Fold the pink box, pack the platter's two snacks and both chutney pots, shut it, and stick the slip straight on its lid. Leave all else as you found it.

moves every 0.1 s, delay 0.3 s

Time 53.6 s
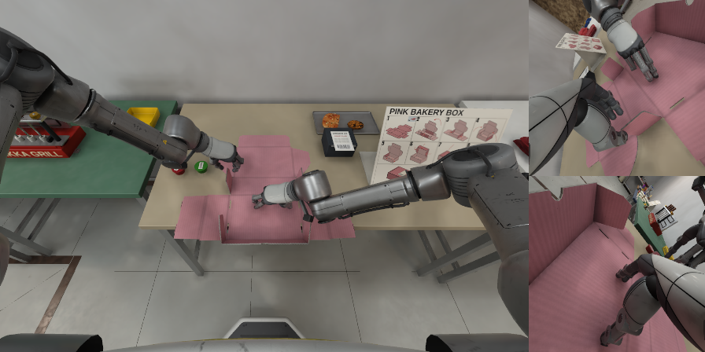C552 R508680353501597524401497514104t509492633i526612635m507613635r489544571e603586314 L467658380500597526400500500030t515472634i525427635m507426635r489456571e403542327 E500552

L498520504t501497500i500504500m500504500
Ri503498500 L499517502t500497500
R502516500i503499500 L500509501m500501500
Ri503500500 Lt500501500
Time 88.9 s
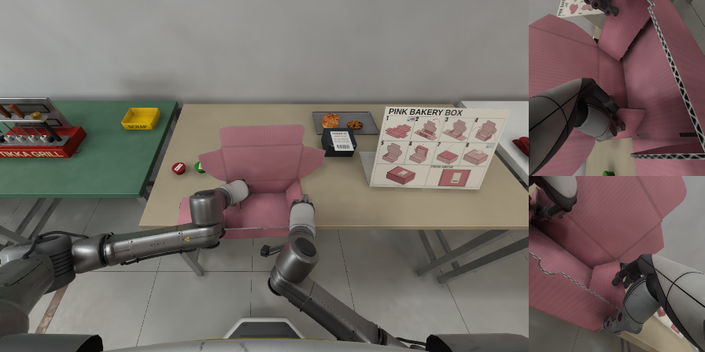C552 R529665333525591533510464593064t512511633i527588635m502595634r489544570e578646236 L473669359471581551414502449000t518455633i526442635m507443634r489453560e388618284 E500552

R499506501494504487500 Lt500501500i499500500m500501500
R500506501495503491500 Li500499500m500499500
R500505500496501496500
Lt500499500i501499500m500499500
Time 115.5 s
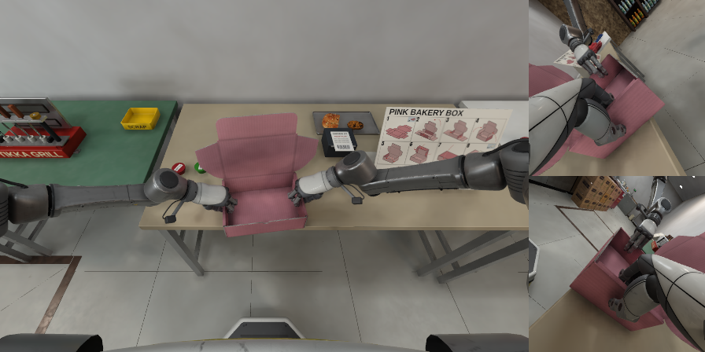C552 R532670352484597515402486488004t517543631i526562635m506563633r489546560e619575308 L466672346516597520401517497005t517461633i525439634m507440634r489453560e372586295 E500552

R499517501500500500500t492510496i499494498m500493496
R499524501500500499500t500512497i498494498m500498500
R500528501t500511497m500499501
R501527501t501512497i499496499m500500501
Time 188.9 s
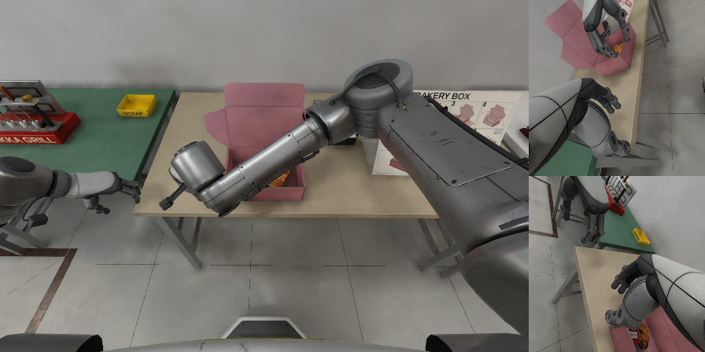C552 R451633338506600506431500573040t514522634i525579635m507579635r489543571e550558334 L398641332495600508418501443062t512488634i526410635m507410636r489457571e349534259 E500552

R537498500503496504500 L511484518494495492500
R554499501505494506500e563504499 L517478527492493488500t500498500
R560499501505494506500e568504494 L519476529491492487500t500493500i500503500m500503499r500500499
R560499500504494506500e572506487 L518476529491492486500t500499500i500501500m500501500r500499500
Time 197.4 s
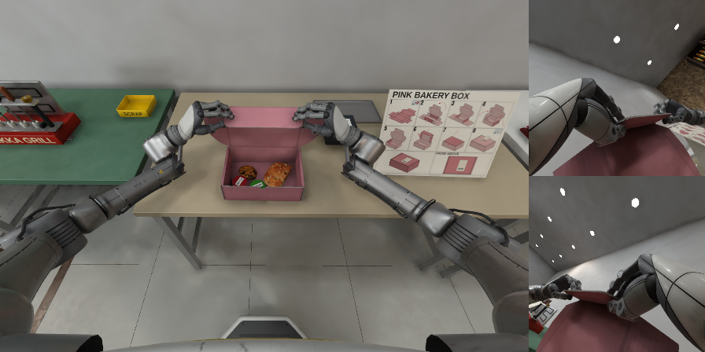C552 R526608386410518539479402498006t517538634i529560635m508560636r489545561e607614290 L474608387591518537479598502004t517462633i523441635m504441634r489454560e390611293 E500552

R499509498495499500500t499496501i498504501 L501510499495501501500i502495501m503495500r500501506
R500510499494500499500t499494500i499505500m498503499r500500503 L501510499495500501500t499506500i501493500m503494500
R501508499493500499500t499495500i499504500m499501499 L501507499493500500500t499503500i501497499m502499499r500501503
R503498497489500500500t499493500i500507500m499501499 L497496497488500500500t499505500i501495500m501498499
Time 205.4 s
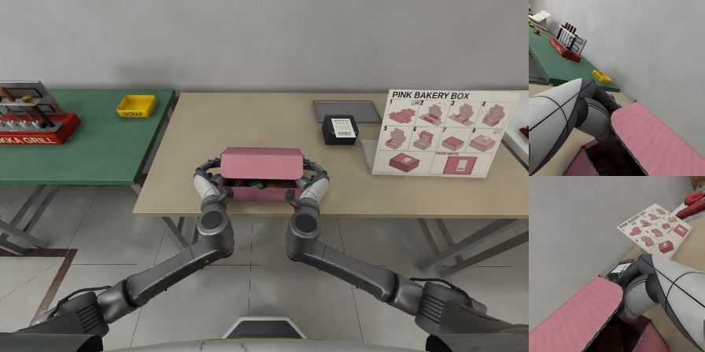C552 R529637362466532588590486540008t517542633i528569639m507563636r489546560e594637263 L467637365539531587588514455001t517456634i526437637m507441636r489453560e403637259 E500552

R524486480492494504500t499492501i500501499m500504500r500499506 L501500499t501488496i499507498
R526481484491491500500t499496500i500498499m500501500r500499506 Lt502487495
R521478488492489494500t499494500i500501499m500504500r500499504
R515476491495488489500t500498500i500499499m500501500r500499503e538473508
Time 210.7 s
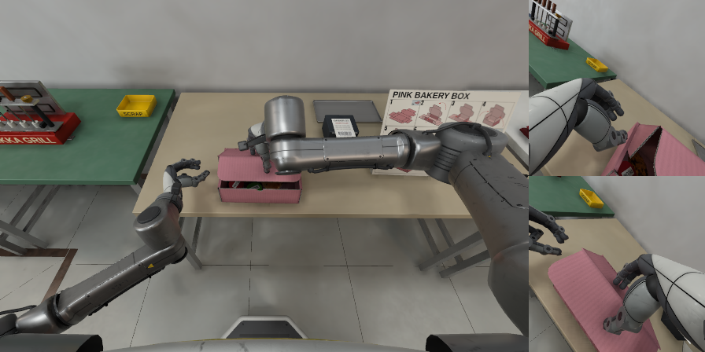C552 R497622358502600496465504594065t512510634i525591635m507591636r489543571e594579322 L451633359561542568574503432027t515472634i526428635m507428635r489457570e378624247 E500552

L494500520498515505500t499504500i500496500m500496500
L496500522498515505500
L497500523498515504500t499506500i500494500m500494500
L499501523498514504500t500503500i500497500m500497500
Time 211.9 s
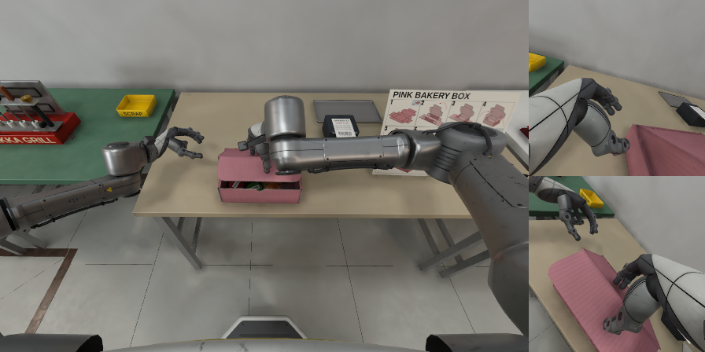C552 R497622358502600496465504594065t512510634i525592636m507591636r489543571e594579322 L446636386580559515515504401055t513485634i526414635m507414635r489457571e363586282 E500552

L513505530499514505500t499505500i500495500m500495500e538491545
L523508530499511504500t500502500i500498500m500498500e545503542
L535512528499507503500t499505500i500495500m500495500e550511538
L544515526500504502500t499507500i500493500m500493500
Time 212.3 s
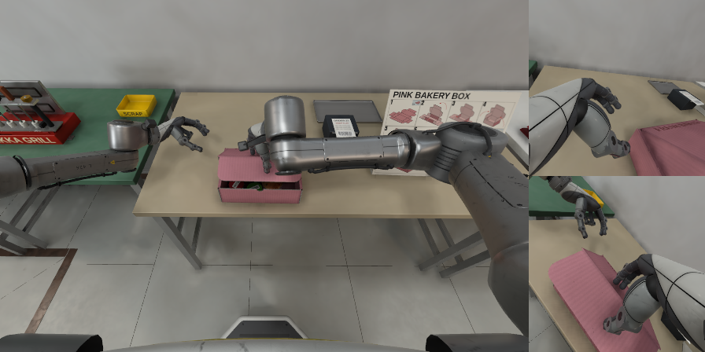C552 R497622358502600496465504594065t512510634i525592636m507591636r489543571e594579322 L447637396577564495492502400064t512490634i526410635m507409635r489457571e372574300 E500552

L548517524m500493500
L549517521
L550517518t500501500
L547515511
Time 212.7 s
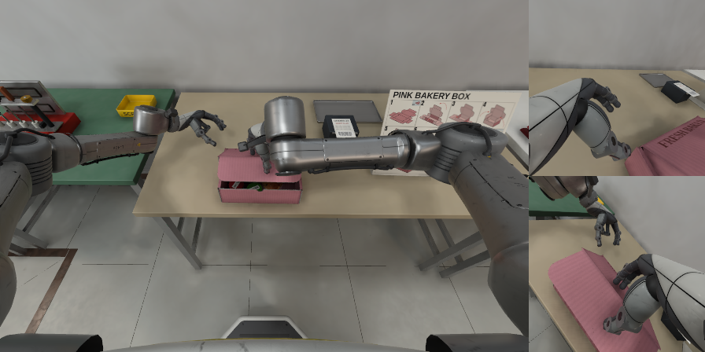C552 R497622358502600496465504594065t512510634i525592636m507591636r489543571e594579321 L460643408573566484479500402074t511495634i526404636m507404635r489457571e392578315 E500552

L540511502
R501501499504500502500 L534508494
R501505499511500504500t500501500 L532506489
R502509499515500506500t500501499 L532506487
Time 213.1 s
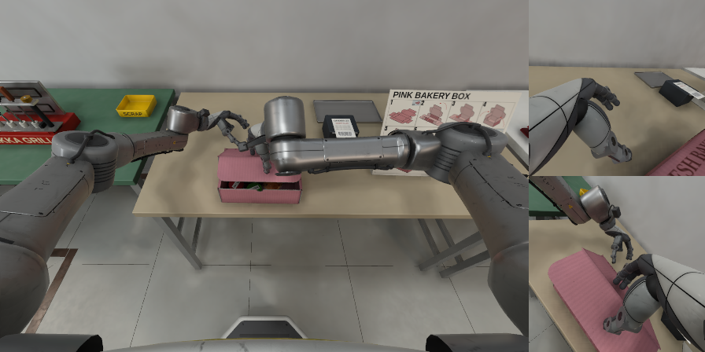C552 R497622358502600496465504594065t512510634i525592636m507591636r489543571e593579321 L480650417573566484478500402082t511498634i526401635m507400635r489457571e414586322 E500552

R502511499516500507500e513525483 L532506488
R502514502516500508500e512525482 L525504491
R502518506515500507500e510527481 L513501494
R501520509511500504500
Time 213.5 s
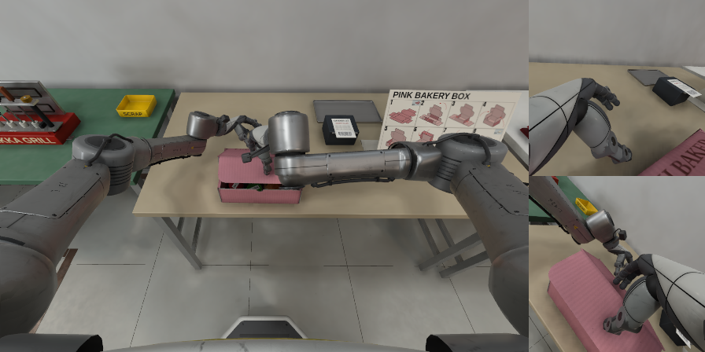C552 R497624358497600509465490593065t512510634i525592636m507591636r489543571e596585318 L495654414573567485479500402082t511498634i526401635m507400635r489457571e419588323 E500552

R500518511
R500516508504500502500t500502501
R501516500507500504500
R502516493507499503500t501505501
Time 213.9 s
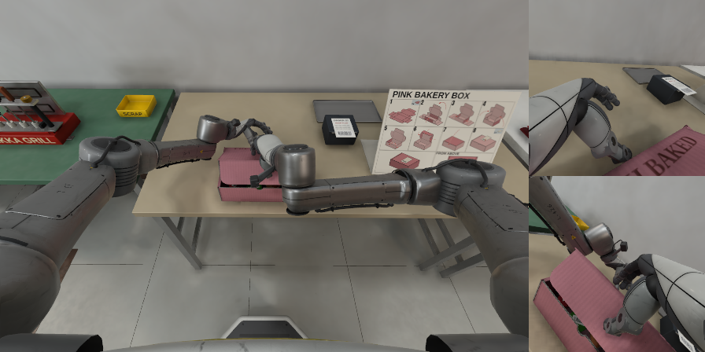C552 R497631362488595528467469589066t512509633i525592636m507591636r489543571e599595311 L501655412573567485480500402081t511498634i526401635m507400635r489457571e421589323 E500552

R502515489 L500499498
R500512489498499499500t501505501 Lt500502499
R500507490491497495500e499488509 Lt500503499
R500506491485497493500t500503500i501500500e496478517 L488497502
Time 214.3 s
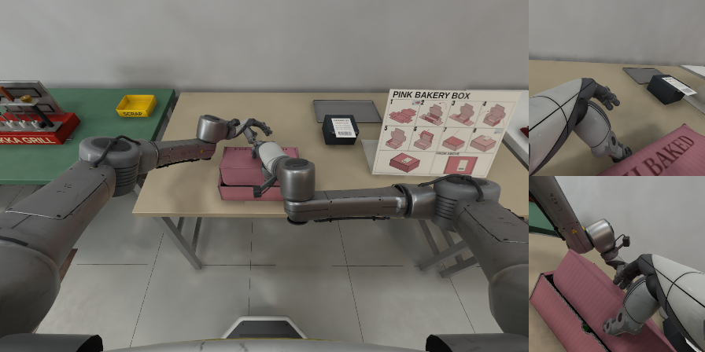C552 R498637362485592535468462587067t512508634i525592636m507591636r489543571e601601306 L501655412573567485479500402080t511497634i526401635m507400635r489457571e421589323 E500552

R499508492483498492500t500504499i500498500m500496499r500500499 L467492509t500501500
R498511493483498492500t500505499i500497500m500494499r500500497 L452488513
R498513493483499492500t499496500i500498500m500497500r500500501 L448485511t500499501
R499503495487500494500r500500501 L449482502
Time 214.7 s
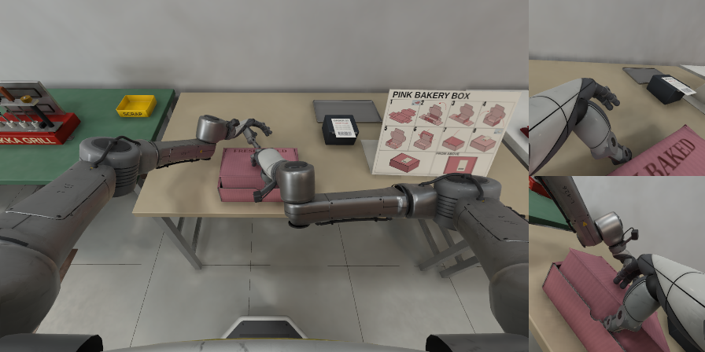C552 R498641358488595527464470589065t512513635i525594636m507593636r489543571e600599308 L501655412573567485479500402082t511498633i526401635m507400635r489457571e420589323 E500552

R500485497 L452478491t500499500
R504471495e504480509 L454474484
R510465490500500500500m500501500 L455471481
R518469484 L457472480
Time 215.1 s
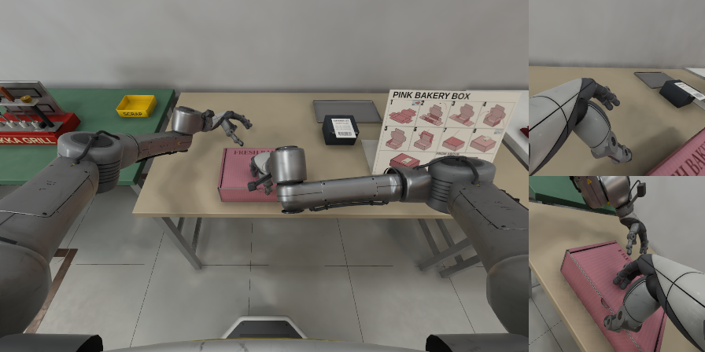C552 R498646355499600501461499592063t512512634i526592636m507591635r489543571e596593314 L478649417573567485480500402082t511498634i526401635m507400635r489457571e411585322 E500552

R526477479 L456472480
R531483478 L467479484
R533486477 L485489492
R527490482 L499497498499501500500
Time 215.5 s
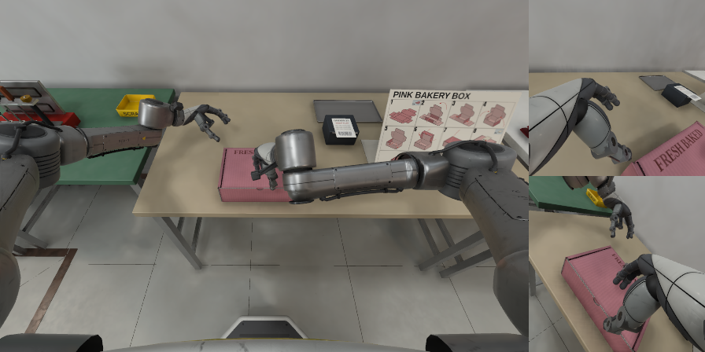C552 R502633351500600500461500592065t512510634i526592636m507591635r489543571e602585316 L459638410573567486480501402081t511498634i526401635m507400635r489457571e390574316 E500552

R514495491
hold
hold
hold
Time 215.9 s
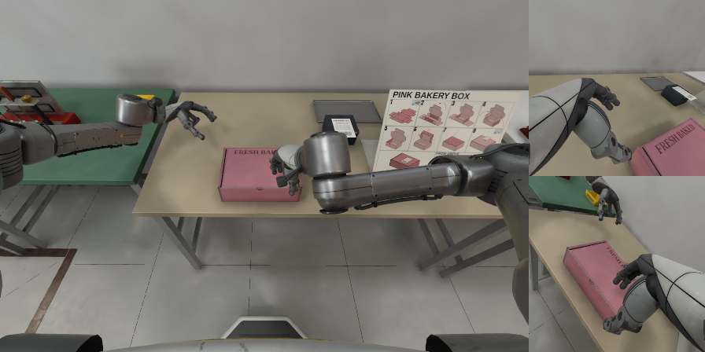C552 R514627342500600501461499592066t512510634i526592636m507592635r489543571e614581310 L450632407573567485479500402081t511498634i526401635m507400635r489457571e382569312 E500552

hold
hold
R502500499 L502498498
R502500499
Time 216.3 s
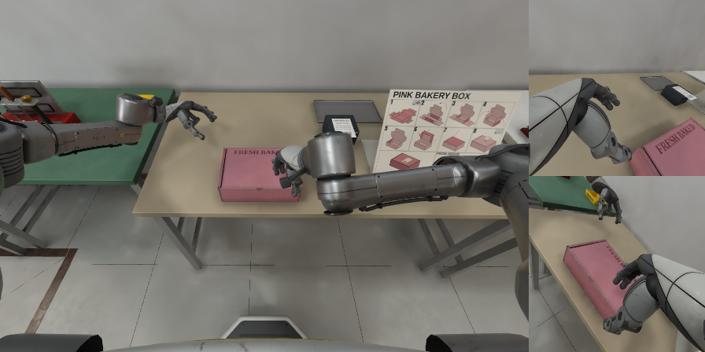C552 R515627341500600500461500592066t512510634i526592636m507592635r489543571e614581309 L450633406573567484479500402081t511498634i526401635m507400635r489457571e383569312 E500552

hold
hold
R515502508507502501500i500499500m500499500e513501489
R530505518514505503500t500502500
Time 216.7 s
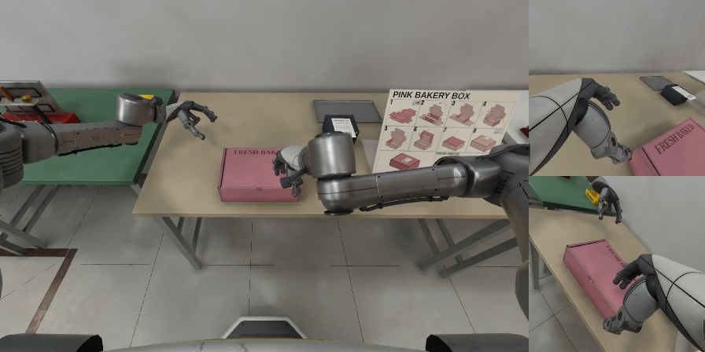C552 R515627341500600500461500592066t512510634i526592636m507592635r489543571e614581309 L450632406573567484479500402081t511498634i526401635m507400635r489457571e382569312 E500552

R537507521517506504500t500506500i500497500m500496500r500500498
R537507520517506504500t500502500m500497500r500501500
R535507520517506503500i500499500m500499500r500500501
R535508521518506503500t500505499i500497499m500497499r500500499e520512467
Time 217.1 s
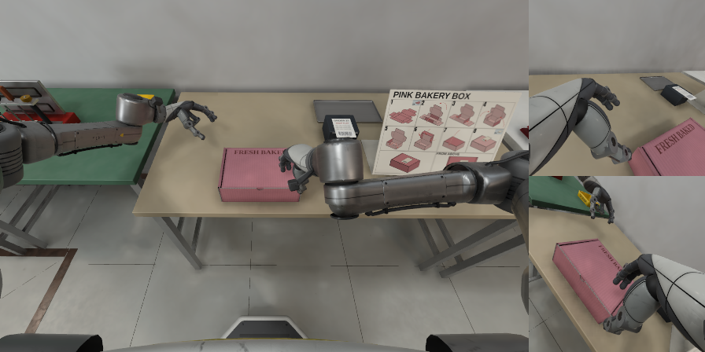C552 R522628346498600510464490593065t512510634i526591636m507591636r489543571e620582303 L450632406573567484479500402081t511498634i526401635m507400635r489457571e383569312 E500552

R535509521518506503500t500502500i500497500m500498500r500499500e518511468
R535508521518506504500t500503500i500498500m500497500r500500499
R535508521518506504500i500499500m500499500r500500501
R535509521517506503500t500503500i500498500m500499500
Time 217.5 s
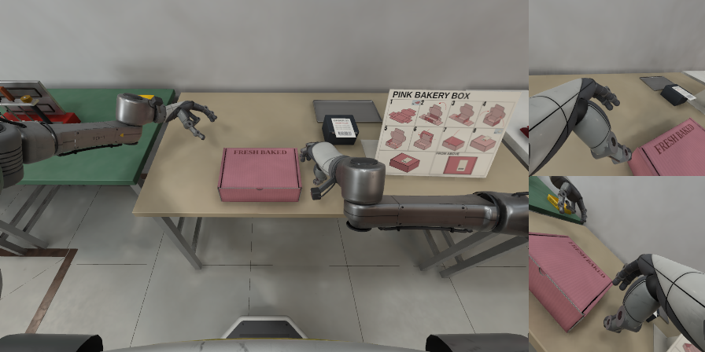C552 R536631356495594534473466590059t513514634i526589635m506588635r489544571e630588289 L450632406573567484479500402081t511498634i526401635m507400635r489457571e382569312 E500552

R535509521517506503500t500507499i500496500m500497499r500500499e503516477
R534508521518506503500t500502500i500497500m500497500r500500501e501516480
R534509521518505503500t500503500r500500501e497518483
R534509522517506504500t500506500i500496500m500496500r500500498e494519488
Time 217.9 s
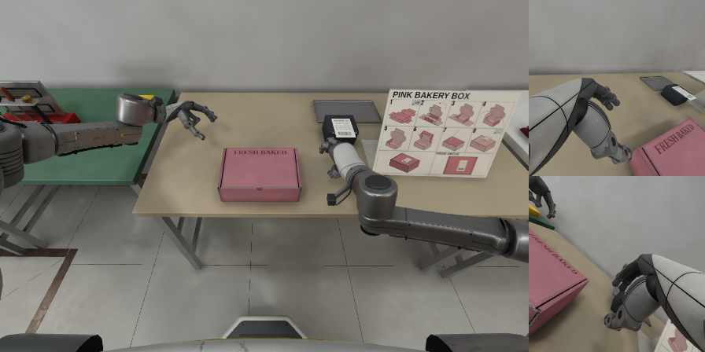C552 R551634366495582557483443580053t513517634i526586635m506586635r489543571e635594276 L450632406573567484479500402081t511498634i526401635m507400635r489457571e382569312 E500552

R535509522517506504500t500499500i500499500m500499500r500501500e492517494
R534510523517506503500t500503500i500498500m500498500r500500499e489515501
R529514527515505503500t500498500i500499500r500500502e484514511
R524518533513504503500t500501500
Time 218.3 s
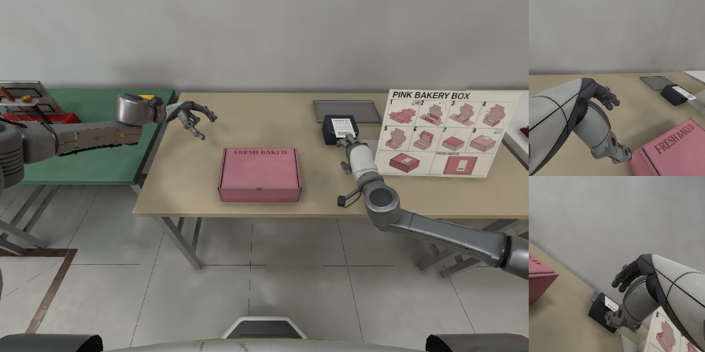C552 R566637377497565576492424564045t514521634i526582635m506582635r489543571e634601268 L450632406573567484479500402081t511498634i526401635m507400635r489457571e382569312 E500552

R514522539508502501500i500499500r500500501
R505524538t500505499i500498500m500498500r500500499
R501515524500501500500t500501500i500499500m500499500r500500499
R500504507t500501500
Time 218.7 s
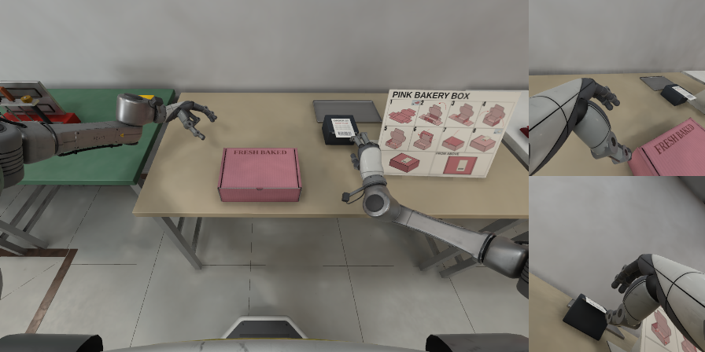C552 R579643390500546589500411546042t514522634i525580635m506580635r489544571e628607272 L450632406573567484479500402081t511498634i526401635m507400635r489457571e382569312 E500552

Rt500505500i500497500m500498500r500500499
Rt500499500i501500500m501500500r500500501
Rt500504500i500497500m500498500r500500499
Rt499497500i500501500m500499500r500500501
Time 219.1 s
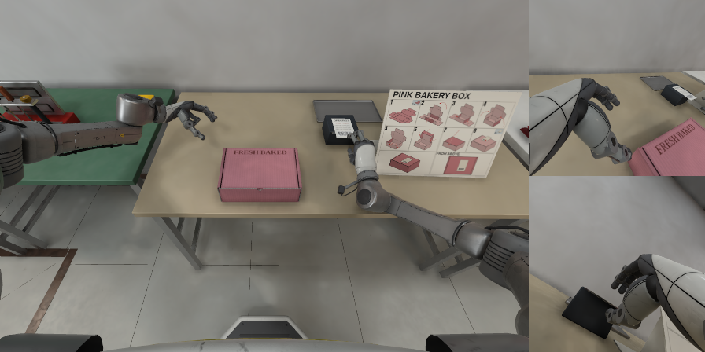C552 R581650400501543590501410543039t514524634i525579635m506579635r489544571e621610279 L450632406573567484479500402081t511498634i526401635m507400635r489457571e382569312 E500552

R499499500m500499500
R499499500i500501500
hold
hold
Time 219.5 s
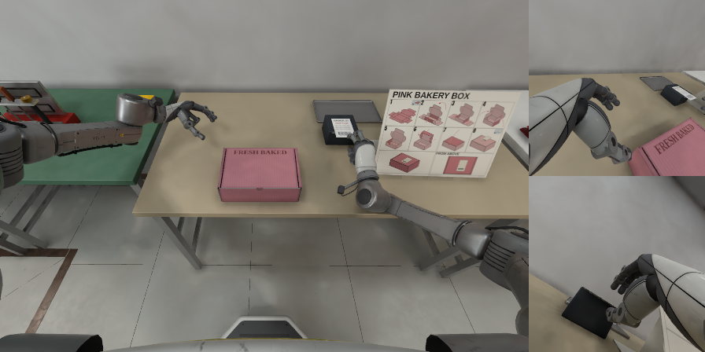C552 R580649400501544590501410544034t515527634i526577635m507578635r489544570e620610280 L450632406573567484479500402081t511498634i526401635m507400635r489457571e382569312 E500552

R499501507t500501500i500499500m500499500
R499503516t500502500
R499503519t500508499i500497500m500497500r500500498
R500502517t500502500r500499500
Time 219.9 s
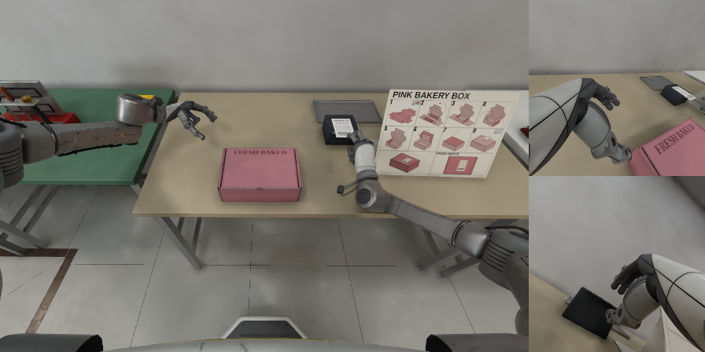C552 R580650401501544590501410544038t514524634i526578635m507577635r489544571e620610280 L450632406573567484479500402081t511498634i526401635m507400635r489457571e382569312 E500552

R500501514t501503500i500495500m500496500r500500501
R500499512t500502500i500495500m500496500r500500501
R500499511t500503500i500495500m500496500
R500499511m500497500
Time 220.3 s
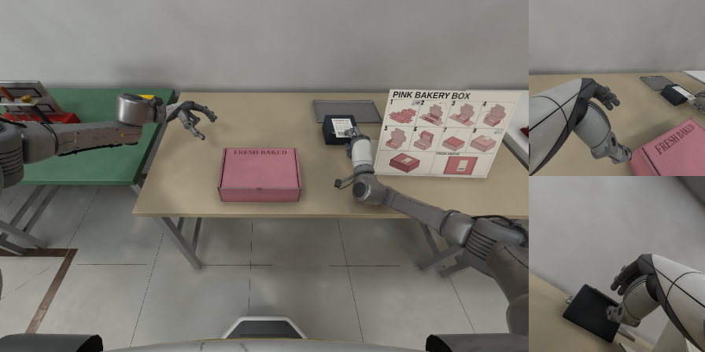C552 R580651409501544590501410544030t515528634i526575635m507575635r489543571e615610286 L450632406573567484479500402081t511498634i526401635m507400635r489457571e382569312 E500552

R500499506m500499500
Rt500507499i499496499m500497499r500500498
Rt500501500i500499500m500499500r500499500
Rt500502500i500499500m500499500r500500499
